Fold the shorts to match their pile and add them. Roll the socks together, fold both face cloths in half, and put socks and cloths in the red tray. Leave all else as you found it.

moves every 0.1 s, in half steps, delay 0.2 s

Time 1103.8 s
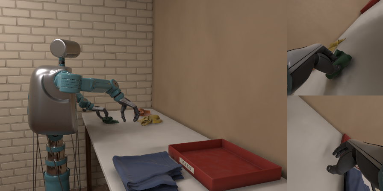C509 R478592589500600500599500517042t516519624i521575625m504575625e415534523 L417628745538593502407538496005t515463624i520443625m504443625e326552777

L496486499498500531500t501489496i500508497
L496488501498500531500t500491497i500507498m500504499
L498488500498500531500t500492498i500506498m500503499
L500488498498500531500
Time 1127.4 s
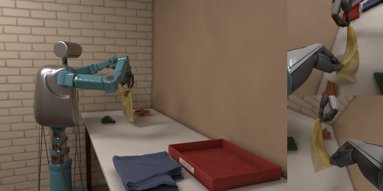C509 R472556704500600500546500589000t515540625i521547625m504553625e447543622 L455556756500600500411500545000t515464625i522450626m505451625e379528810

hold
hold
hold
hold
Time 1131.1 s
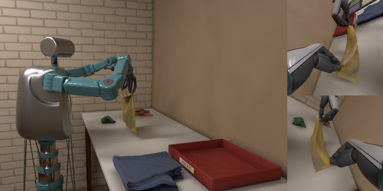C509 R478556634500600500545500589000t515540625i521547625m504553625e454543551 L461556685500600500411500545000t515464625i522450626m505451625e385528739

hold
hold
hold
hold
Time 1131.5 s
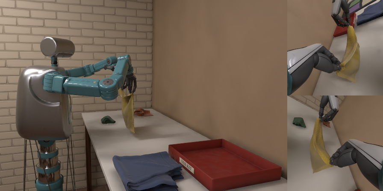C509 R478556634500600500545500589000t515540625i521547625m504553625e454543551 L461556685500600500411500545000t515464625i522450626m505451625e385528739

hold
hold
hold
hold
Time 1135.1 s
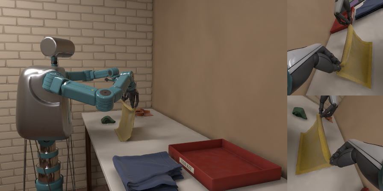C509 R485582630500600500545501589000t515540625i521547625m504553625e450557545 L466580688499600500411499545000t515464625i522450626m505451625e386540739

R538530512 L538532512
R538532512 L538532512
R536532513 L538532511e518508483
R536532511 L536532513
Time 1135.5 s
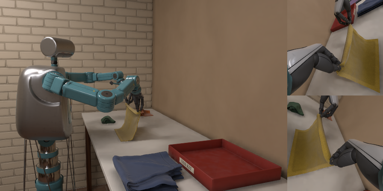C509 R494589633500600500545500589000t515540625i521547625m504553625e451559550 L475586690499600500411499545000t515464625i522450626m505451625e390543736

R536532513 L536530513
R536532513 L536534511
R536534513 L536532513
R534534511 L534534513
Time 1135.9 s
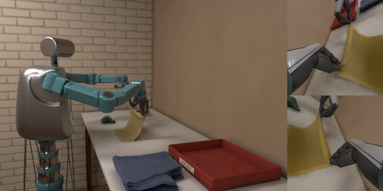C509 R500595635500600500545500589000t515540625i521547625m504553625e452561556 L481593692499600500411499545000t515464625i522450626m505451625e395546731

R534534511 L534534511
R536534511 L534534511
R536534511 L536534511
R532532511 L534532511
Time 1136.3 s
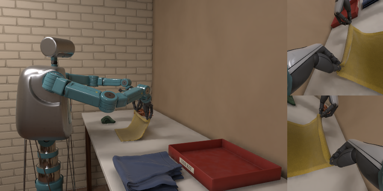C509 R508602638500600500545500589000t515540625i521547625m504553625e452562564 L489600695499600500411499545000t515464625i522450626m505451625e400550725

R519520507 L519522507
hold
hold
hold
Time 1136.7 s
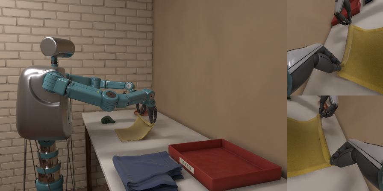C509 R514608639500600500545500589000t515540625i521547625m504553625e452561570 L494606697499600500411499545000t515464625i522450626m505451625e403552719

R500502500 L502500500
hold
hold
hold
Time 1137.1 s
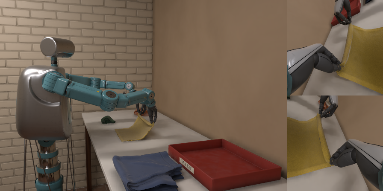C509 R513608639500600500545500589000t515540625i521547625m504553625e452562569 L494605697500600500411500545000t515464625i522450626m505451625e403552719

hold
R496498499 L496500499
R479494495 L481496495
R460490490e499508450 L464492491
R451492485e495508442 L456492490500500498500
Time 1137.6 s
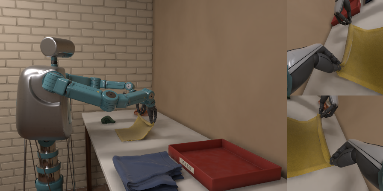C509 R512607639500600500545500589000t515540625i521547625m504553625e451562567 L493605696500600500411500545000t515464625i522450626m505451625e402552721

R449496485 L454498491
R452504487 L456508490
R452514489 L458516490e472500528
R454522489 L458524490
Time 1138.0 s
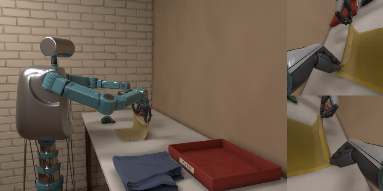C509 R501607636500600500545500589000t515540625i521547625m504553625e450565556 L483605694501600500411501545000t515464625i522450626m505451625e395552730

R454526489502498500500 L458528490
R454528489 L460532490
R456530488 L462532491
R458530490 L460532492
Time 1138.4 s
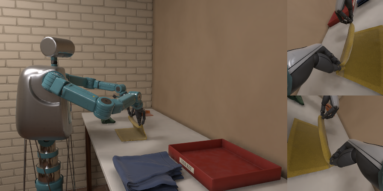C509 R491612634501600501545499590000t515540625i521547625m504553625e447569548 L475610692501600500411501545000t515464625i522450626m505451625e389554735

R458530490 L460532492
R460532490 L462534491
R460534490 L464536491
R460534490 L464536491
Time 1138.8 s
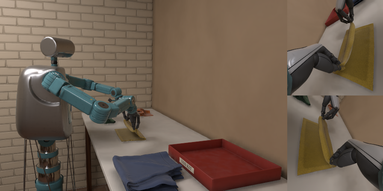C509 R482618632501600501544499590000t515540625i521547625m504553625e443573543 L466617690501600500411501545000t515464625i522450626m505451625e384557738

R462534491 L465534493
R462536491 L466536491e481510509
R466534491 L471534492
R479522495 L481522495
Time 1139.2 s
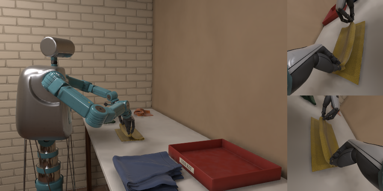C509 R474626630501600501544499590000t515540625i521547625m504553625e439577539 L459625688501600500411501545000t515464625i522450626m505451625e379560739

hold
hold
R500500500
hold
L498500500
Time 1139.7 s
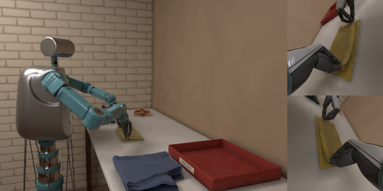C509 R471629629500600501544499590000t515540625i521547625m504553625e438579538 L457628688501600500411500545000t515464625i522450626m505451625e378561740

R495506497498500500500 L494508499
R491512495 L490516499
R487516496 L488518498
R490516498 L488516498500500502500
R493510497498502502500 L493510497
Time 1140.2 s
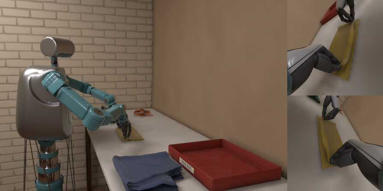C509 R469631628500600500544500590000t515540625i521547625m504553625e437579538 L455630687500600500411500545000t515464625i522450626m505451625e377563740

L498506498
R498502500500500500500 L500502500
hold
hold
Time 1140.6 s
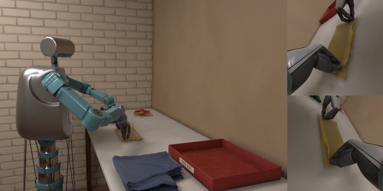C509 R468632628500600500545500589000t515540625i521547625m504553625e437580537 L454632687500600500411500545000t515464625i522450626m505451625e377563740

Ri498483491 Li497521490
Rt503521490i499492495m500496497 Lt502477490i498511495m499501498
Rt501500498i500509501m500508500 Lt501498497i500491501m499488500
Rt500486500i501521501m500512500 Lt500514499i500481500m500483501
Rt500481500i501518501m500515500 Lt501517500i500481500m500479501
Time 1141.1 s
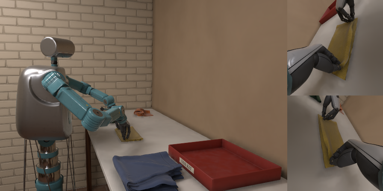C509 R468632628500600500545500589000t515541624i520552625m504557624e436580537 L454632687500600500411500545002t514463624i521445626m504445624e377563740

Ri500520500m500515501 Lt500518501i500483499
Rt500492500i500514499m500511500 Lt500507500i500492499
Rt500498500i500511499m500508500 Li500498500
Lt500499500
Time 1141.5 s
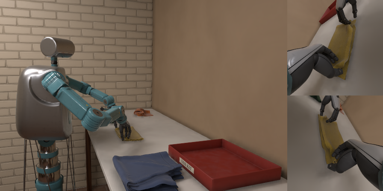C509 R468632628500600500545500589034t515523624i521572625m504573625e436580537 L454632687500600500411500545037t515480625i521427625m504428625e377563740

Ri500502500m501501500
Ri500499501m501499501
Ri500498501m500497501
Ri500497501m500496501
Ri499496501m500496500
R500500500i499496500m500496499
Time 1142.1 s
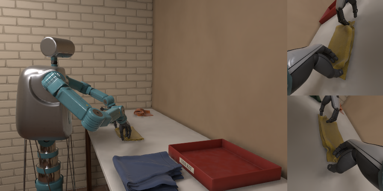C509 R468632628500600500545500589037t515523624i521575625m504574626e436580537 L454632687500600500411500545036t515479625i521428626m504427625e377563740

Rm500497499
Ri500497500m500497500
Rm500498500
hold
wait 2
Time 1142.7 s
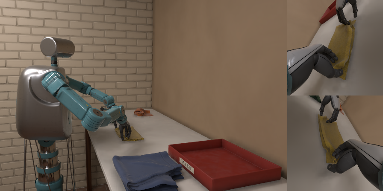C509 R468632628500600500545500589031t515523624i521570626m504569625e436580537 L454632687500600500411500545036t515479625i521428626m504427625e377563740

hold
R494500489 L489500506
R489500477m500501500 L477500511
R488500472 L473500512
R488500473i501501499 L475498512
R488496475 L476494514
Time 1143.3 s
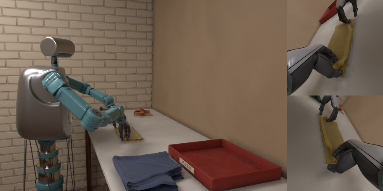C509 R467632625500600500545500589032t515523624i521570626m504570625e435579534 L451632689500600500411500545036t515479625i521428626m504427625e374563742

R489490477 L474490514
R491484481e499482478 L477486509
R494482487i499500501 L485484506
R497480492 L489480506
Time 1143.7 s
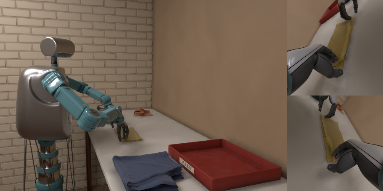C509 R464630620500600500545500589033t515523624i522570625m504571625e434577528 L445630691500600500411500545036t515479625i521428626m504427625e368561745

R499480492 L491480505498500500500
R497476492 L493476505
R497476492 L493474505
R499474494 L494472503
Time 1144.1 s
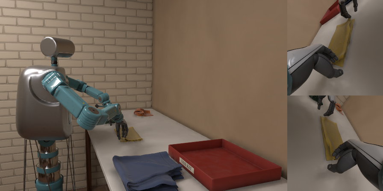C509 R463625618500600500545500589032t515523624i521570626m504571625e434574526 L443625693500600499411500545036t515479625i521428626m504427625e366559746

R499470496 L496472503
R499468496 L496470503
R500466498 L496466503
R500464498 L496464503
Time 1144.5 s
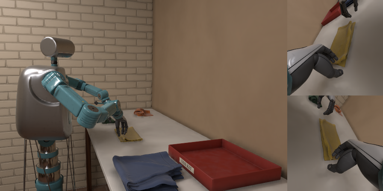C509 R463619617500600500545500589032t515523624i521570626m504571625e435572525 L442619693500600499411500545036t515479625i521428626m504427625e364556748

R500466498 L498464502
R500480498 L500478500
R500492500
hold
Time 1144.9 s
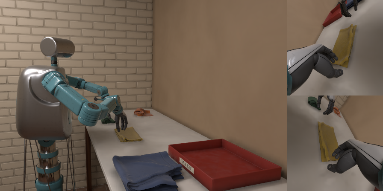C509 R463613616500600500545500589032t515523624i521570626m504571625e436569524 L441612694500600499411500545036t515479625i521428626m504427625e363553749

L500500500
R502500498500502500500t500501500i500498500 L500500498500498500500t500497500i500503500m500502501
R508496487502514500500i500499500m500499500 L503496491500492500500t500496499i500503499m500501500
R517492475502526500500 L504492485500484500500t501490498i500507498m500503499
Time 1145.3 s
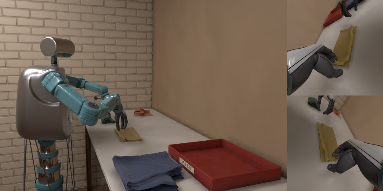C509 R463613616500600500545500589032t515523624i521570626m504571625e436569524 L441612693500600499410500544035t515478625i521428626m504427625e363553749

R520492469500534500500 L504488483502480500500t500498500i500502500m500501500
R519492467500534500500 L506488483502480500500t500495499i500504499m500503499
R519492467500534500500 L506490483500482500500t499504501i500497501m500501501e519500493
R519492467500534500500 L505490481500482500500
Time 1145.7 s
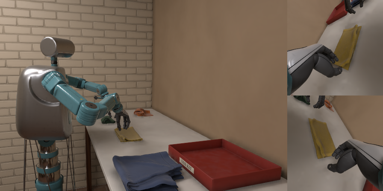C509 R467611610500600500564500577030t515524624i521569626m504570625e433568521 L442610690500600500405500532026t516473624i521433625m504430625e366554748

R520492469500534500500 L503488481500480500500i500497501
R520492469500534500500 L503488481500480500500
R519492467500534500500 L504490483500482500500
R519490467500534500500 L506490483500482500500
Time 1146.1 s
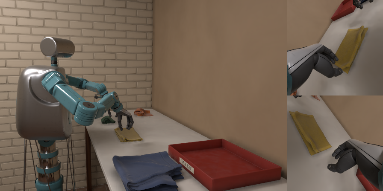C509 R471609603500600501581500559030t515524624i521569626m504570625e432568518 L443608686500600500402500518030t515476624i521431626m504430626e370555746

R520490469498534500500 L506490483500480500500
R520492469498534500500 L506490483500480500500
R520492469500534498500 L503490481500482500500
R519492467500534498500e501492496 L503490481502482500500
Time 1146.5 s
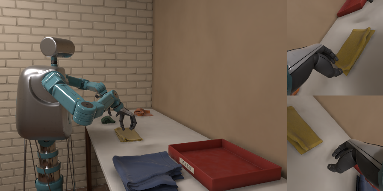C509 R475607596500600500593500536030t515524624i521569626m504570625e431567517 L444606683500600500400500504030t515476624i521431626m504430626e375556743

R519492467500534500500 L505490481502482500500
R522492468500534500500 L506490483500480500500
R520490469500534500500 L506488483500480500500
R520490469500534500500 L506488483500482500500
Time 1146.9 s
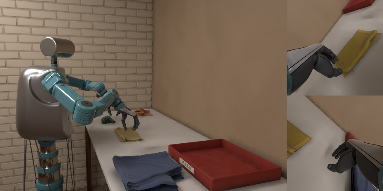C509 R480605589500600501599500512030t515524624i521569626m504570625e431566517 L445604679500600500400500490030t515476624i521431626m504430626e381558739

R519492467500534500500 L506490483500482500500
R520492469498534500500 L506490483500480500500
R520492469498534500500 L503490481502480500500e531496477
R518492471500532500500 L504490483502482500500
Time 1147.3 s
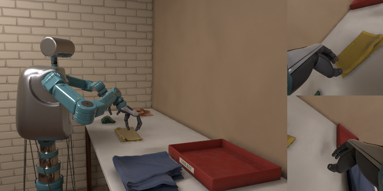C509 R484603582500600500599500483030t515524624i521569626m504570625e432566518 L447601675500600500403500474030t515476624i521431626m504430626e387559734

R511494480500520498500 L502494490500490500500
hold
hold
L500500500
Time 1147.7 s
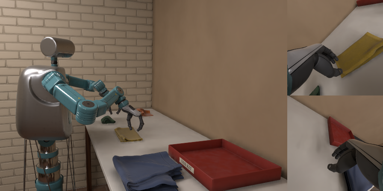C509 R487602578501600500596499471030t515524624i521569626m504570625e433566519 L447600673500600500405500468030t515476624i521431626m504430626e391558731

hold
B502502505
B506506513
B510510523
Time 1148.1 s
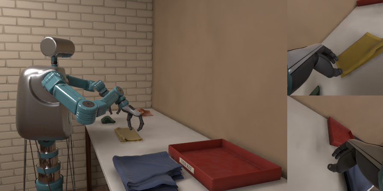C509 R487602579501600500596499472030t515524624i521569626m504570625e434566520 L447600673500600500405500468030t515476624i521431626m504430626e391558732

B514513533
B518517541
B521520548
B524523556
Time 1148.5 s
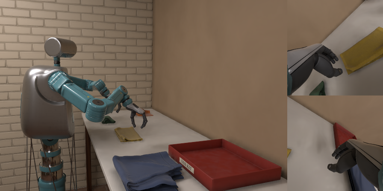C509 R493602600501600500598499481030t515524624i521569626m504570625e446566536 L444600690500600500409500459030t515476624i521431626m504430626e383558743

B526526563
B528528568
B530530571
B531532574
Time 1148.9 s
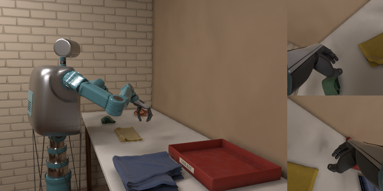C509 R501602643501600500600499500030t515524624i521569626m504570625e467566571 L435600723500600500418500442030t515476624i521431626m504430626e365558762

B532533577
B532533579
B532533578
B532532576
